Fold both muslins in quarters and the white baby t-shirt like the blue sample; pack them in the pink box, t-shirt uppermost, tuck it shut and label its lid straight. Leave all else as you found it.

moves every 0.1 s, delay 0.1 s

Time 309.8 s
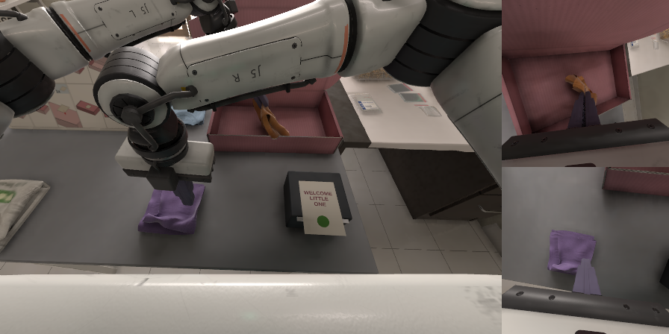C555 R463596295491600500599509495000e543517302 L507582360548588506588453491002e420530305 E500555

L484511501499501498500
L484512501499501498500
L484512502499500498500
L485512501499500498500
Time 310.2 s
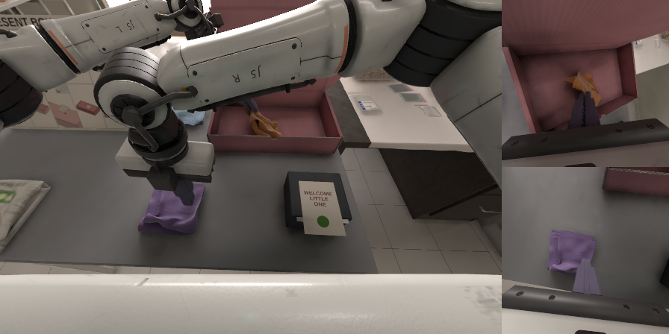C555 R463596295491600500599509495000e543517302 L500588361551586505586450491002e414534303 E500555

L485512501499500498500
L485513501
L485513501499500499500
L486513501499500498500
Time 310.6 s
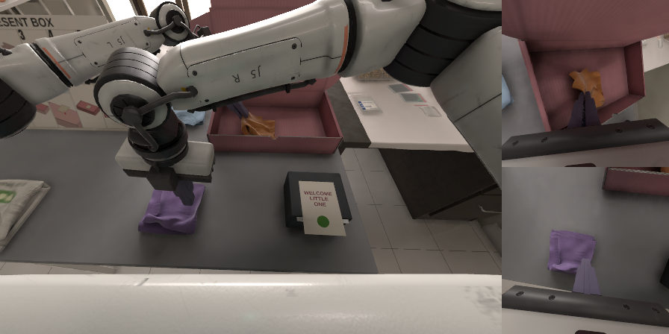C555 R463596295491600500599509495000e543517302 L493593362553585503585448492002e409537302 E500555

L487512501
L488510501500500499500
L491508500
L494506500
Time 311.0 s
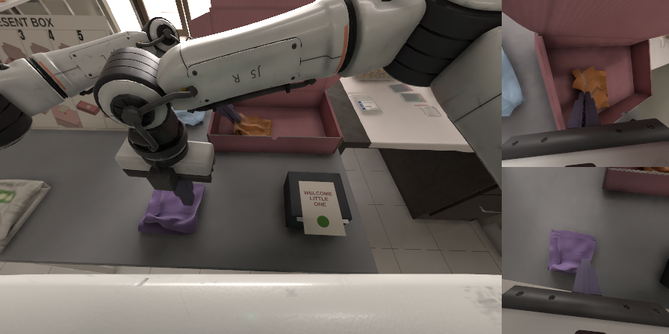C555 R463596295491600500599509495000e543517302 L488598362555584503584446492002e406541300 E500555

L496504500
L497503500
hold
hold
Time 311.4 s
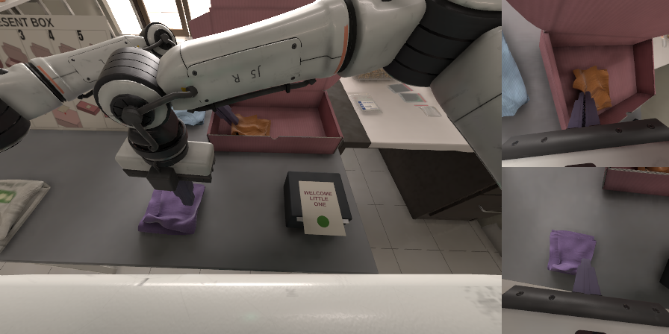C555 R463596295491600500599509495000e543517302 L487599362554584503584446492002e405541300 E500555

L500500500
L500500500500500499500
hold
hold
hold
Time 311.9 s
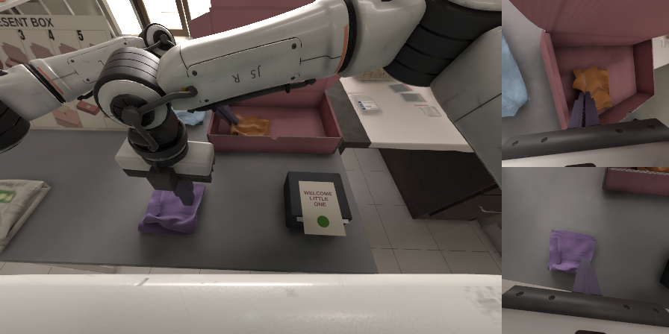C555 R463596295491600500599509495000e543517302 L487599362555583503583445492002e405542300 E500555

L500501501
L501502501500500501500
L502503502
L502504503501500501500
L502505502501500502500
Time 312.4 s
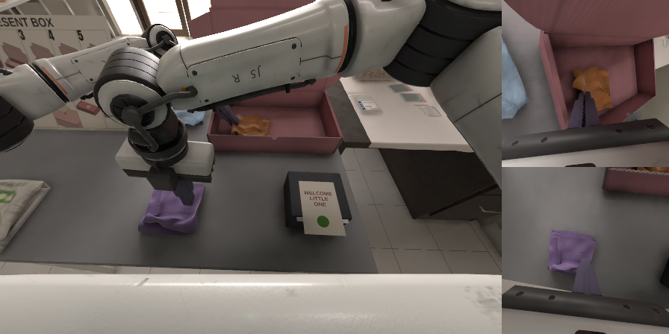C555 R463596295491600500599509495000e543517302 L487600363554584503584446492002e406542300 E500555

L503505502501500502500
L504504502501500502500
L504504501500500502500
L503503500500500502500
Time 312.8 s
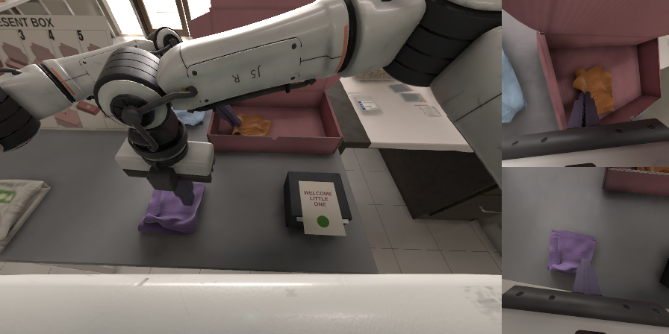C555 R463596295491600500599509495000e543517302 L489602364552586504586449491003e408542301 E500555

L502503500
L502502500500500501500
hold
hold
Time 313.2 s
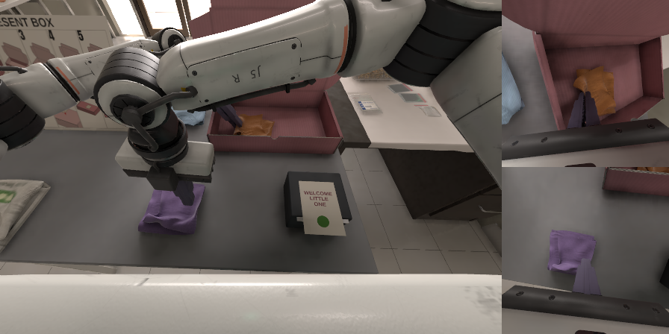C555 R463596295491600500599509495000e543517302 L489603364550586504586450491003e409541302 E500555

hold
L500501500500500500509
hold
hold
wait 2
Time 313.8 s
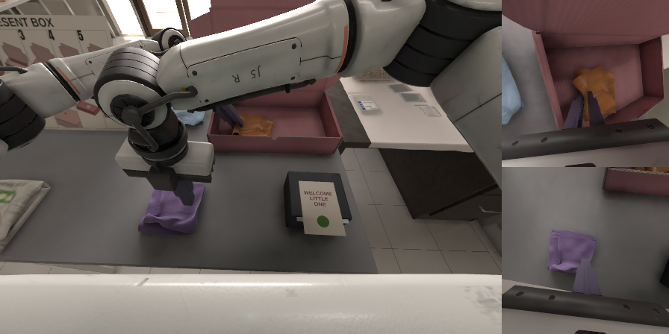C555 R463596295491600500599509495000e543517302 L489603363550586504586450491012e409541301 E500555

hold
L501499500500500500504
L502498500
L502496500501500500500
L501493499
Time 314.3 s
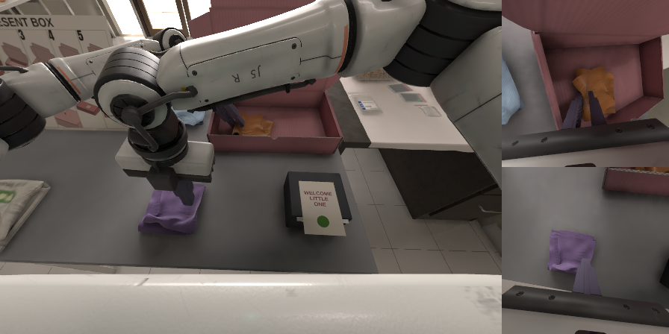C555 R463596295491600500599509495000e543517302 L490603363550586504586450491016e409541302 E500555

L498491499501499502500
L494489499501499503500
L492488499501500504500
L492487499501500504500
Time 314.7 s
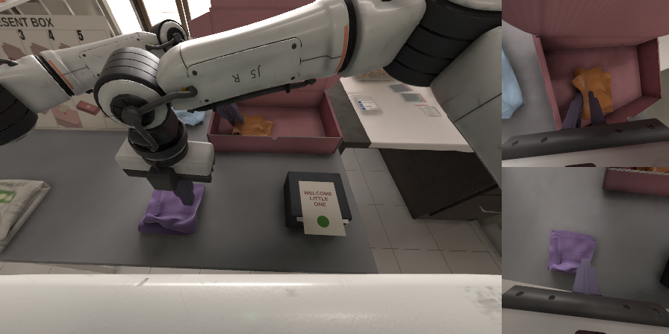C555 R463596295491600500599509495000e543517302 L488598363547588506588453491016e408537301 E500555

L494486500501499505500
L497487499501499506500
L500486498501500507500
L500486498501499508500
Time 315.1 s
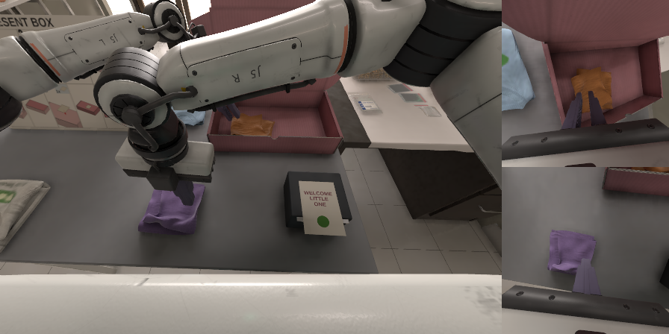C555 R463596295491600500599509495000e543517302 L486592363540591508592461491016e409532302 E500555

L501486498502499508500
L502486498502499508500
L502487497501499508500
L502488498501499507500
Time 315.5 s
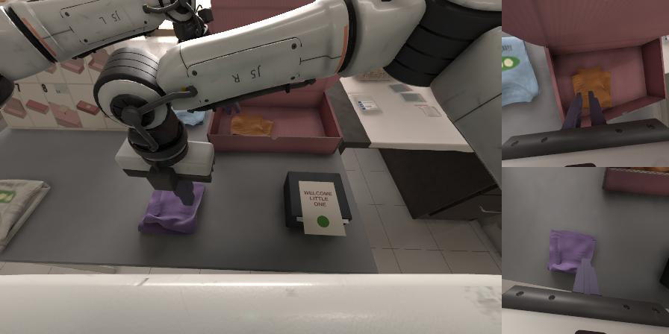C555 R463596295491600500599509495000e543517302 L487586362528595511596473491016e414525303 E500555

L501491499501500505500
L501494499500500503500
hold
L501499500
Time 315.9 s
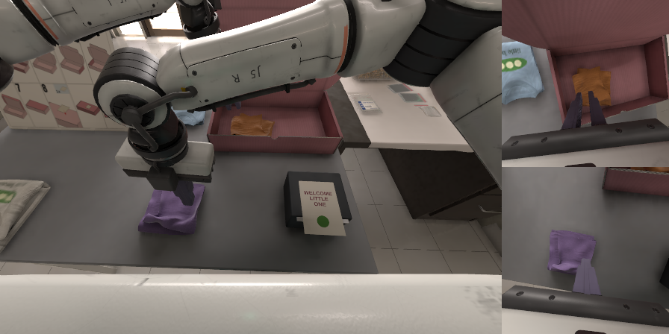C555 R463596295491600500599509495000e543517302 L487583361522597512597479492016e417522303 E500555

hold
hold
L501500502501501501518
L503501506503503501500
L506502511504505502500
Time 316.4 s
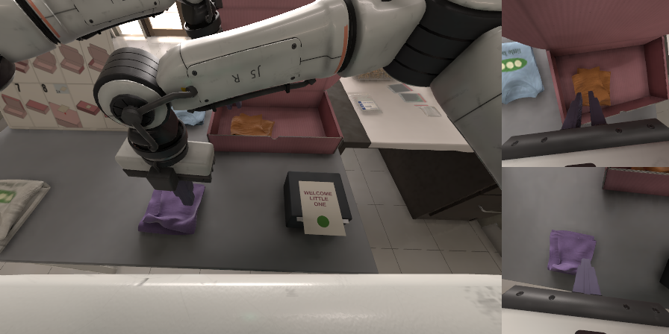C555 R463596295491600500599509495000e543517302 L488582362521597513598480490016e418522303 E500555

L509504515505507502500
L511507518507510503500
L510509519509511503500
L509511518509511503500
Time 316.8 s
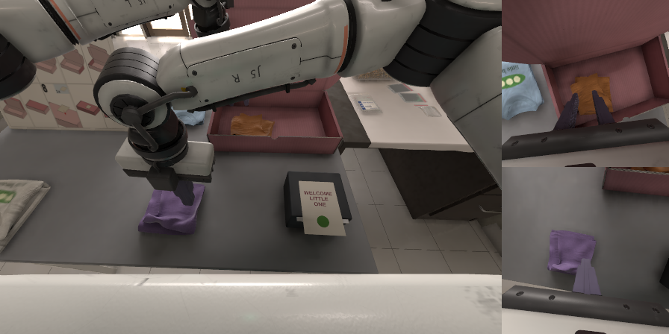C555 R463596295491600500599509495000e543517302 L492585369520596519596485476034e424524305 E500555

L509512516509511503500
L508512514509511503500
L506513512508510503500
L504516510506508502500
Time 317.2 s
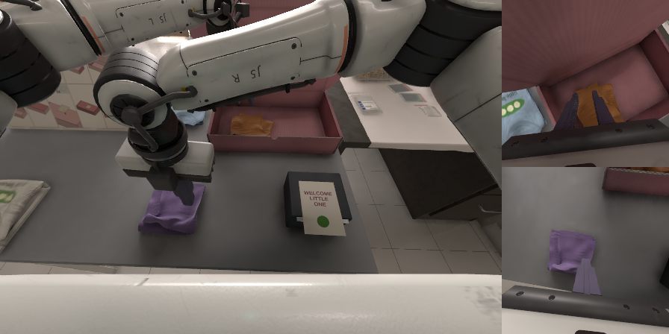C555 R463596295491600500599509495000e543517302 L496590375519594528591494459034e427527306 E500555

L504517508504505501500
L503517506503502501500
L502516504
L501512503
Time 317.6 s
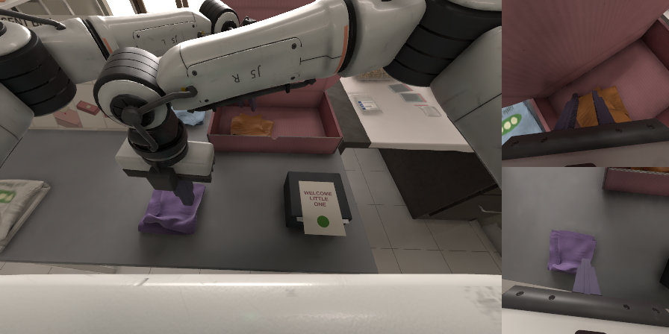C555 R463596295491600500599509495000e543517302 L497598379519593532588498453034e429531306 E500555

L500508501
hold
hold
L500500501
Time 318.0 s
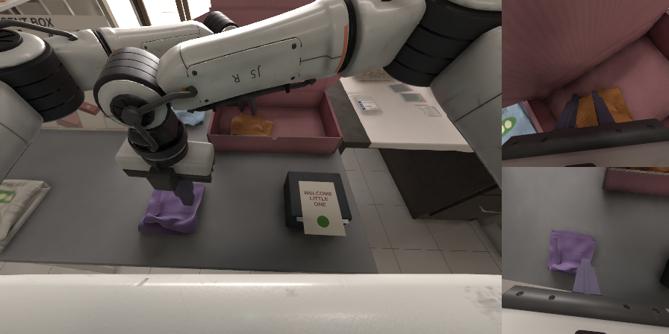C555 R463596295491600500599509495000e543517302 L497600379519593533588498453034e429532306 E500555

hold
hold
L500502500499500499500
L501504499
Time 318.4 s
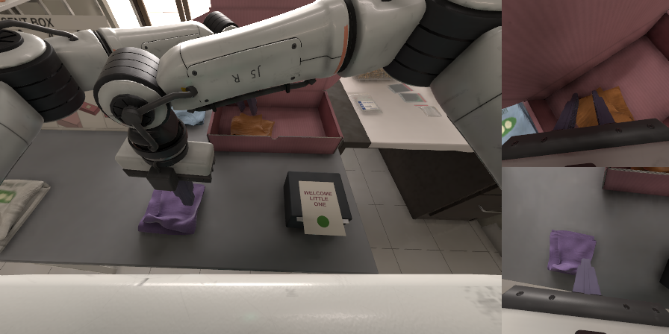C555 R463596295491600500599509495000e543517302 L497601379519593532588498453034e429532306 E500555

L501506499499500499500
L501506499499500499500
L501506500499500498500
L501505500
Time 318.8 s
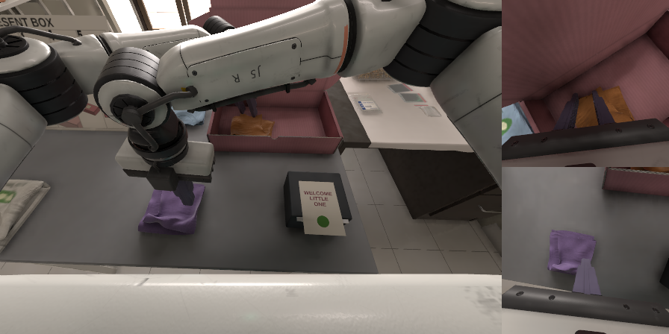C555 R463596295491600500599509495000e543517302 L498603379521593531588496453034e429534306 E500555

L500503500
hold
hold
hold
L500501500
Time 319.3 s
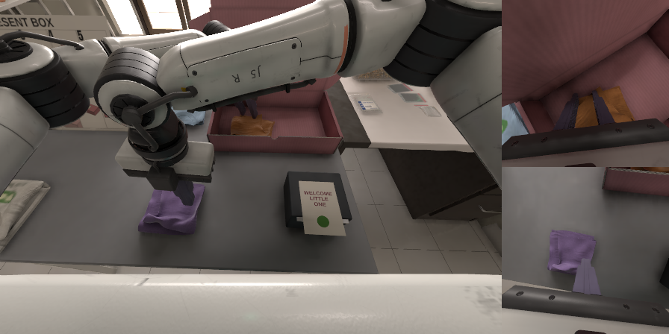C555 R463596295491600500599509495000e543517302 L498604379522593531588495453034e429535306 E500555

L500502500
L500502500
L500502500
L500503499
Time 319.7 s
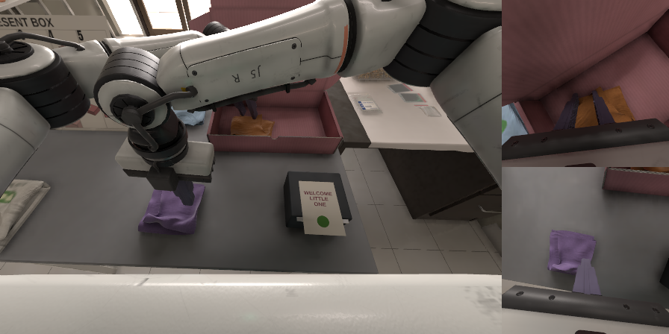C555 R463596295491600500599509495000e543517302 L498605379522593531588495453034e429535307 E500555

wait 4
L500503500
hold
hold
hold
L500503499500500500504
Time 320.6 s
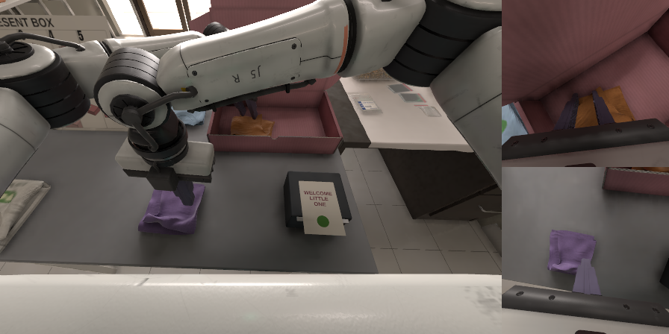C555 R463596295491600500599509495000e543517302 L498605379522593531588495453034e429535307 E500555

hold
L501503499499500500508
L502503499
L502503499500500500504
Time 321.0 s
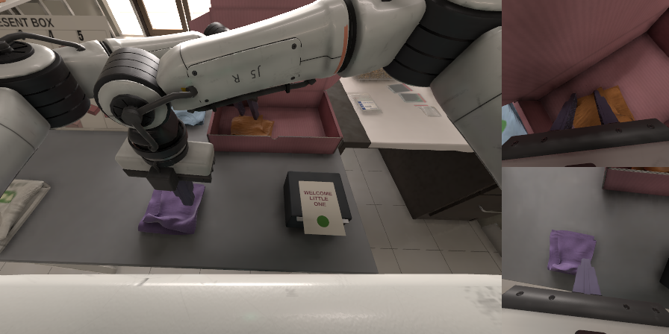C555 R463596295491600501599509495000e543517302 L498605379522593531588495453042e429535307 E500555

L503503498
L502503498500500500504
L503503498
L503503499499500500504
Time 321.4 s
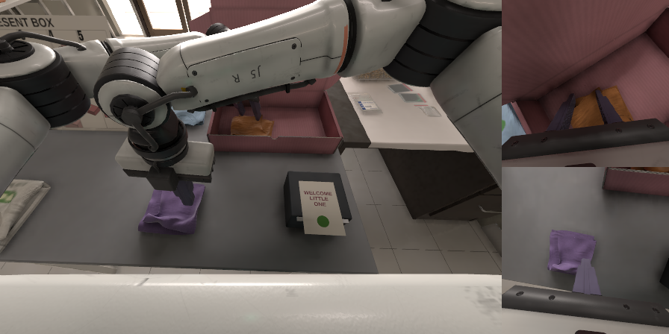C555 R463596295491600500599509495000e543517302 L499605378521592532588496453050e429535307 E500555

L503503498
L503503498499500500504
L503503498
L503503498500500500500
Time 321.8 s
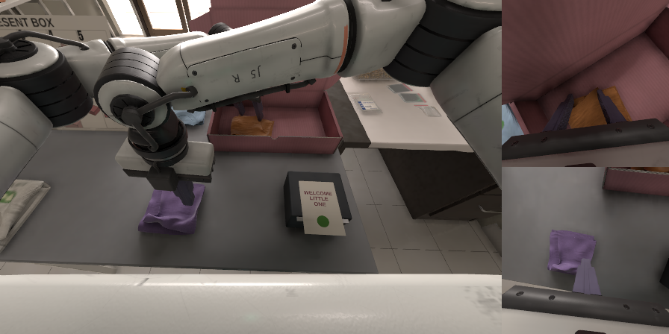C555 R463596295491600500599509495000e543517302 L500605378520593532588496453058e431534307 E500555

hold
hold
L501503499
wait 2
L501504499
L501504499500500501500
hold
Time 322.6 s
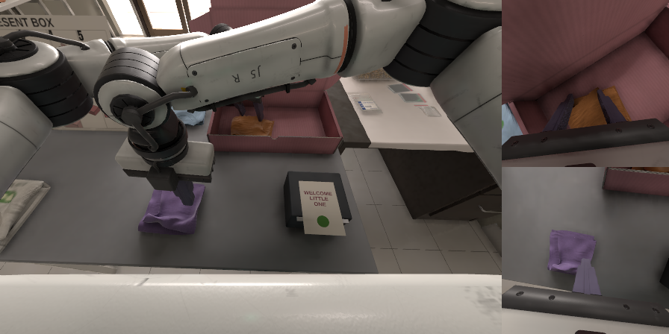C555 R463596295491600501599509495000e543517302 L500605378520592532588497453058e431534307 E500555

hold
L501504499499501500500
L501504499499501500504
L502504499500500500500
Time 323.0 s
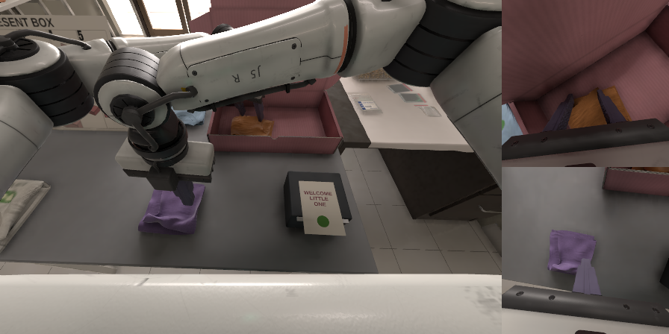C555 R463596295491600501599509495000e543517302 L500605378519593533588499453058e431534307 E500555

L503504498500500500508
L503504498
L502504498499500500504
L503504498
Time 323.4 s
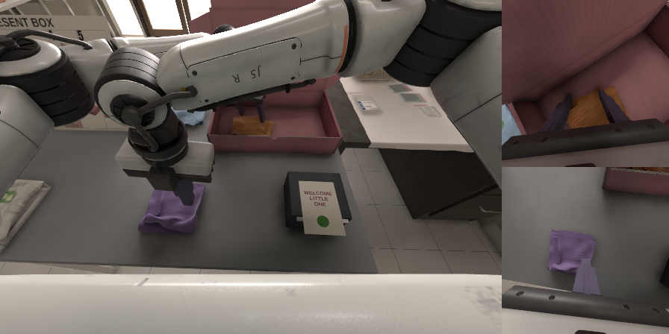C555 R463596295491600501599509495000e543517302 L501605377519592533588499453070e432534307 E500555

L503504498499500500504
L503504498
L503504498500500500504
hold
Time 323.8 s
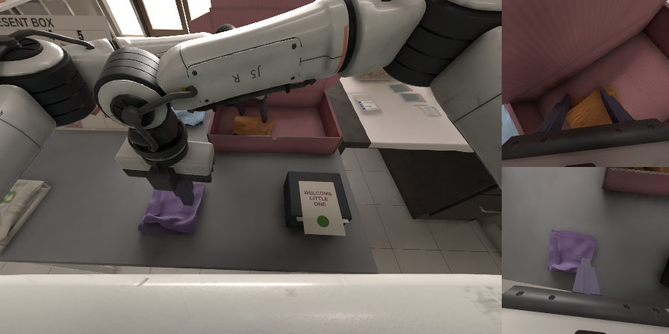C555 R463596295491600501599509495000e543517302 L502605377519593533588499453078e432534307 E500555

L502504498
L502504498
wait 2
L502504498499500500504
L503505498
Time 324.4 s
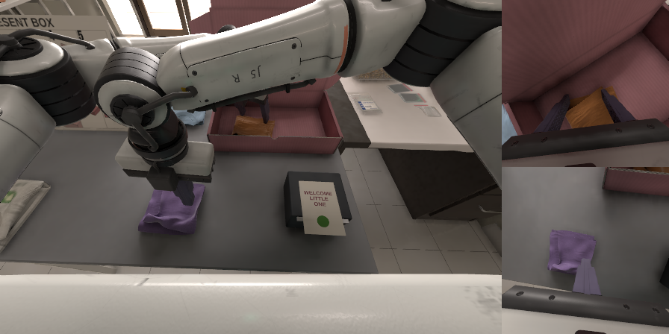C555 R463596295491600501599509495000e543517302 L503605377519592533588499453078e432534307 E500555

L503505498499500500508
L503505498
L504505498499499500512
L502505498
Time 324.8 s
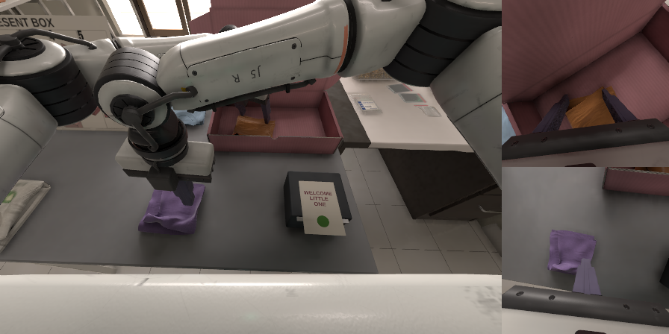C555 R463596295491600501599509495000e543517302 L504605376519593533588499453090e433534307 E500555

L502505498500499500504
L503505498
L502505499499499500503
L503505499
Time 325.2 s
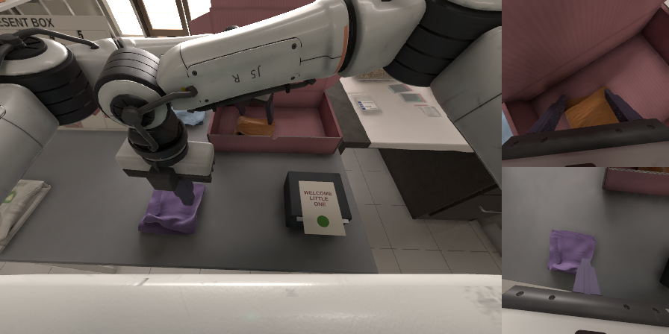C555 R463596295491600501599509495000e543517302 L504605376518592534589499455096e434534307 E500555

hold
hold
hold
L501498499
L501494498499500500490
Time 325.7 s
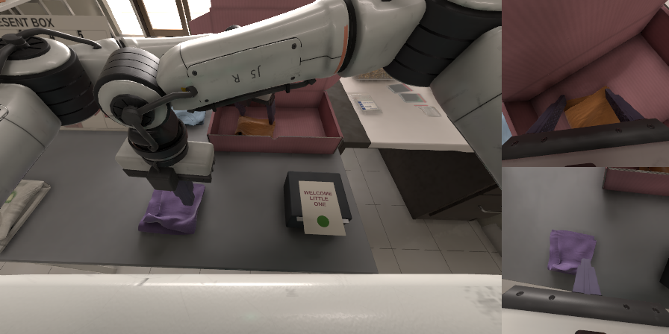C555 R463596295491600501599509495000e543517302 L505605376518593533589499455096e434533307 E500555

L501486499500500500490
L500480499500500501490
L498477498498502502500
L497478496497504504464
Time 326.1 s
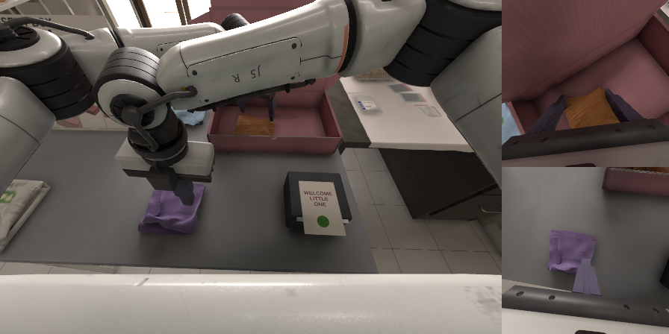C555 R463596295491600500599509495000e543517302 L505598375517593533589500455086e435529307 E500555

L494479493497504504500
L493480490496504504500
L490481488496505505500
L489483486497504505500
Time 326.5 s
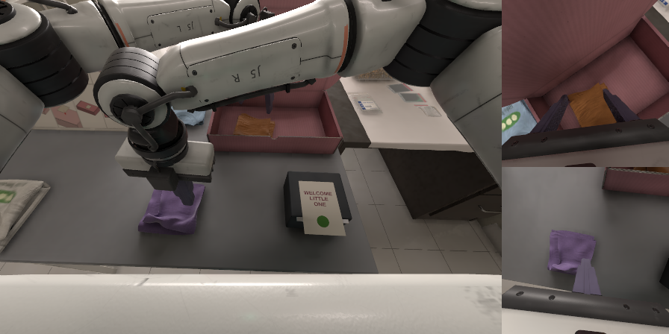C555 R463596295491600500599509495000e543517302 L502589372513596527586503449078e435524306 E500555

L491487489498503503500
L493493493498502502500
L497497497
hold
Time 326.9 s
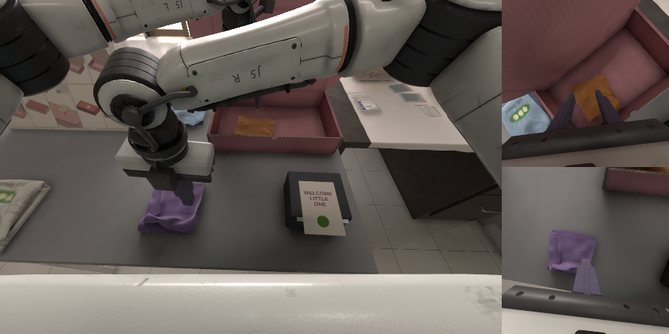C555 R463596295491600500599509495000e543517302 L498584367510597523584505445050e432521305 E500555

hold
L500501500
hold
hold
R502499500500500500530 L498499498500500500507
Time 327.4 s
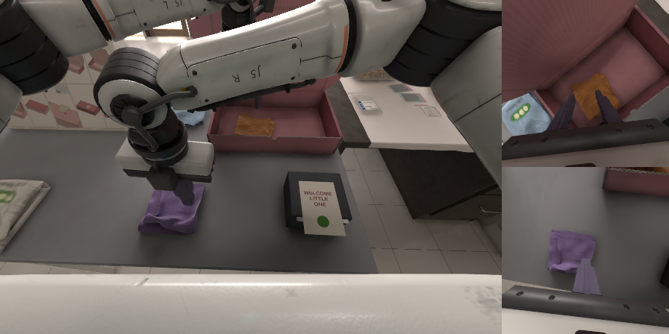C555 R463596295491600500599509495000e543517302 L498584367510597523584505445050e433521305 E500555

R505498500 L495498497499499500500
R508497500 L490495495499498500500
R512496499500500499500 L486494492498497500500
R516493499 L481492488498497500500
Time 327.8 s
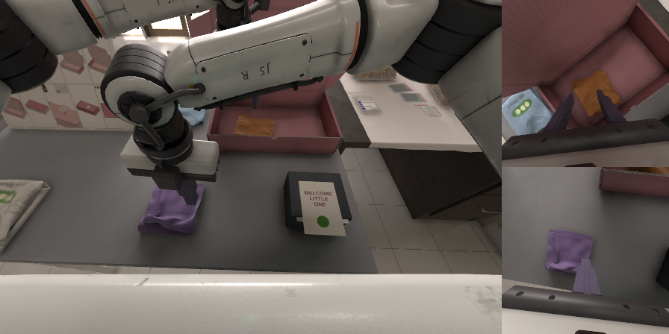C555 R467594294492600501600508495012e547516302 L494582365509597522585504447057e428520305 E500555

R520492499500500499500 L476490484497496500500
R523491499 L471489480496495500500
R525491499500500498500 L469490477496494500500
R524492499 L469492475496494500500
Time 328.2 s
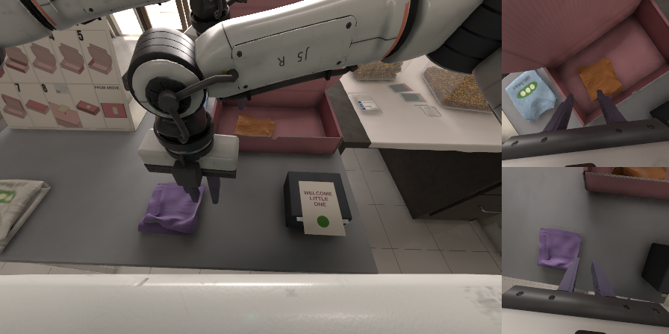C555 R477591294493600501600507495030e556513302 L482578357508598518589502454057e415517301 E500555

R522493499499500498516 L469495474495494500500
R519495499 L470498472495493501500
R517497499500500498500 L472500471496493501500
R515498499500500498500 L473502470496493501500
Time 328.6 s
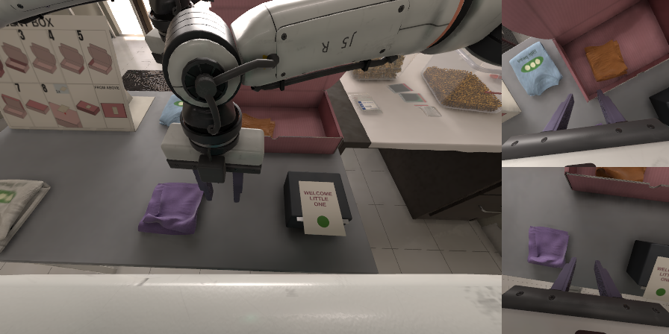C555 R486588293495600500600505495046e563512302 L469576345506599513593500463057e401516296 E500555

R514498500500500498500 L472503468496493501500
R513499500500500498500 L473505466496492501500e473499481
R512499499 L474506465496492501500e476499481
R511499499500500498500 L476507465496493502500
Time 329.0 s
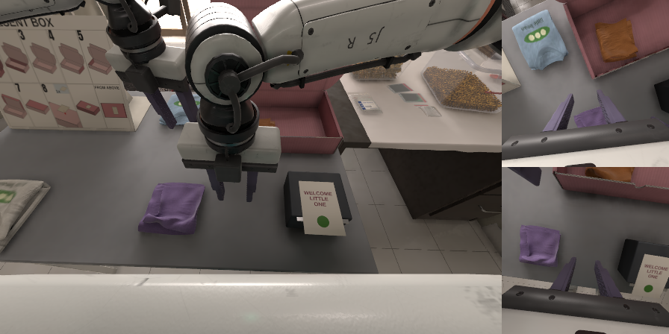C555 R491588293497600500600503495046e568511301 L457578330503600509597499475057e389517287 E500555

R510499500 L478509465496493502500
R508500500499500498500 L480510465496493501500
R506500500 L483510466496493501500
R504500500500500499500 L486514466496494501500
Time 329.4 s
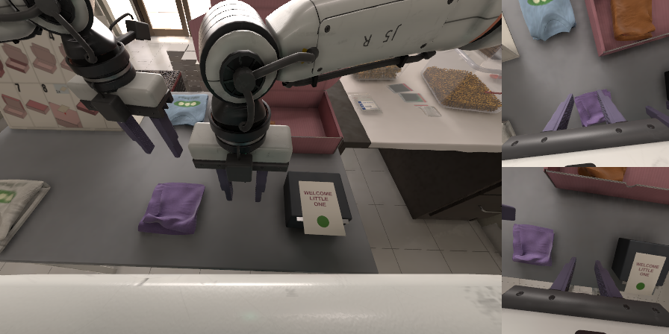C555 R495587293499600500600501495046e570511301 L448582314501600504599500485057e380519279 E500555

R504500500 L488518467497495500500
L491519471498496500500
R501500500 L493518476498496500500
R501500500 L495516481498497500500
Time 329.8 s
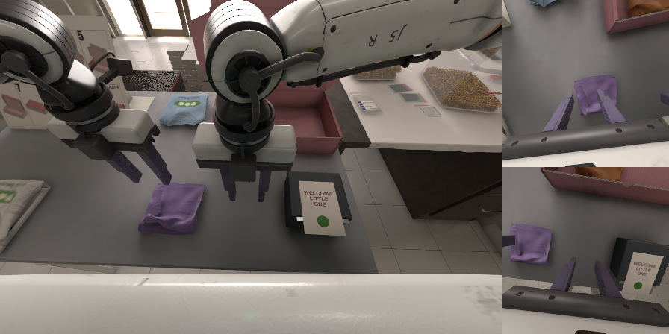C555 R496587293500600500600500495046e570511301 L443590302501600501600500492057e373524272 E500555

L497513485499498500500
L498509490e497501495
L499505494499499500500e500497498
L500502497e501498500
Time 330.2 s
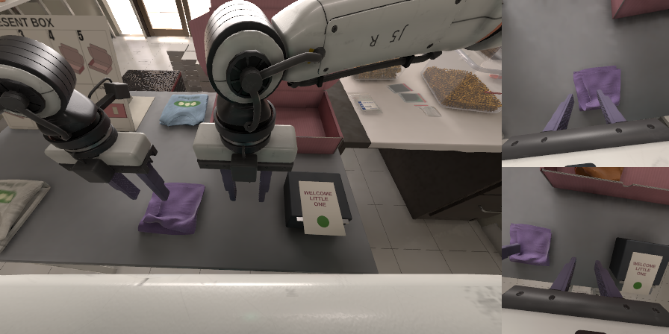C555 R496587293500600500600500495046e571511301 L442595297500600500600500495057e372525270 E500555

Le500500500
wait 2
L500502501500500500503
L500505501
L500509502500500499500
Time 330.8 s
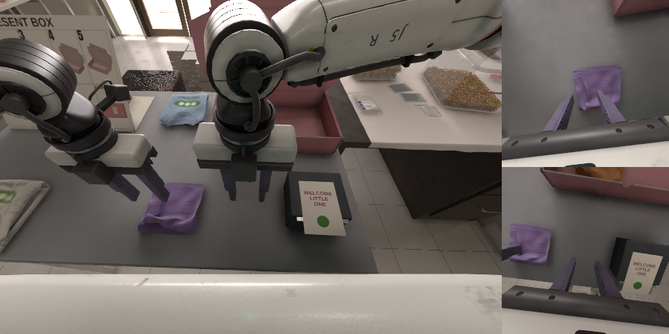C555 R496587293500600500600500495046e571511301 L442595297501600500600499495057e372525270 E500555

L500512502
L500513502500500498500
L500514502
L499514501
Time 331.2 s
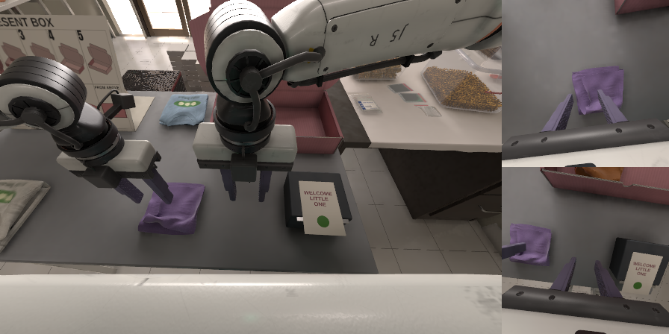C555 R496587293500600500600500495046e570511301 L442601297503600499600497495060e371528269 E500555

L500513500500500499500
L500509500
L500506500
hold
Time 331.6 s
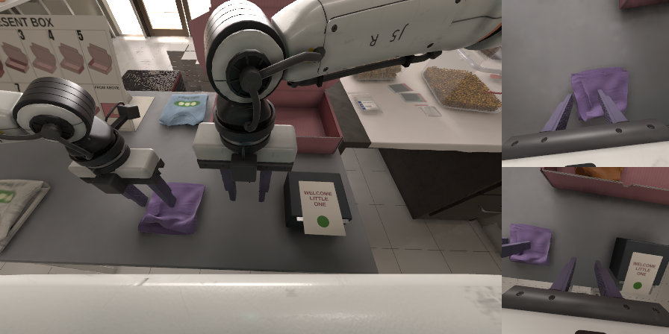C555 R496587293500600500600500495046e571511301 L442606297504600499600496495060e371530269 E500555

hold
L500500500
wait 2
L500501500
L500502500
L500502500
